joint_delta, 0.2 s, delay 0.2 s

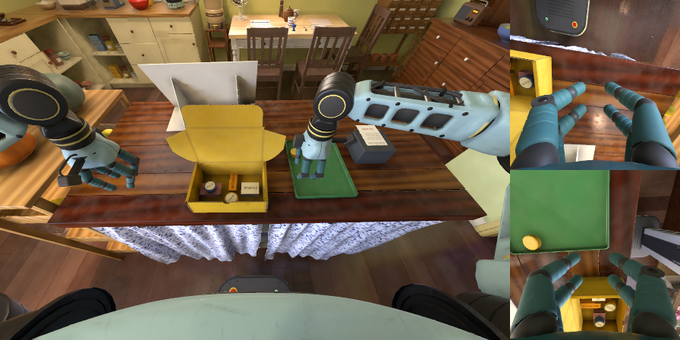R joints 103 47 -99 115 98 -86 -112, 421 -150 1029, 1 0 -100, -100 3 -1, 39, tips 19 -28 132, 19 27 131, -19 27 131, -19 -27 131. L joints 67 84 -52 127 96 -104 -38, 362 329 1068, 0 2 -100, -16 99 2, 25, tips 19 21 131, 19 -21 131, -19 -21 131, -19 21 131. Torso joints 733. Base. Head -1 54. Camera 125 -1 1424, 59 -1 -81, -1 -100 0

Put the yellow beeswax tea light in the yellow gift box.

R452362490122497498269501t500500500i500500500m500500500r500500500 L500500500501499499501501t500500500i500500500m500499500r500500500 B500500500 E501500
